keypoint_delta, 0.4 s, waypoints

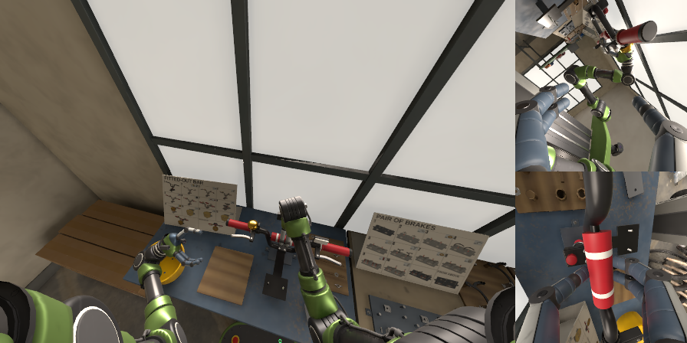R 115 708 327, -7 97 -25, -25 -26 -93, 28, tips 0 -23 144, 12 22 146, -12 22 146. L -230 671 277, 98 -15 -13, 0 -64 77, 90, tips 0 54 146, 12 -53 147, -12 -53 147. Base. Camera 1703, 0 69 72, 100 0 0

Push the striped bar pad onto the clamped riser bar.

R500522498496496486504504514t500532484i500472488m500472488 L501500500499498504499503497t500500500i500500500m500500500 B500500500
